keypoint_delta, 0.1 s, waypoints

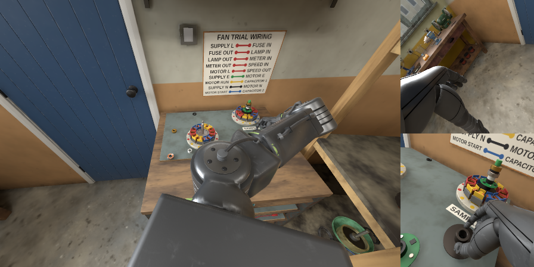R 331 521 580, -39 91 -12, -29 0 96, 18, tips 13 18 104, 13 60 106, 6 36 62, -8 34 55, -18 33 50. L -506 340 -220, 0 100 0, 97 0 -26, 81, tips 13 10 103, 18 -89 104, 3 -90 105, -11 -90 102, -24 -88 86. Base. Head -75 43. Camera 1406, 0 68 73, 100 0 0

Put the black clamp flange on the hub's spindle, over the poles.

R499502501498500509504500490t500507500i500493499m500500500r500499499l501500499 L500500500499500500499500500 B500500501 E505500
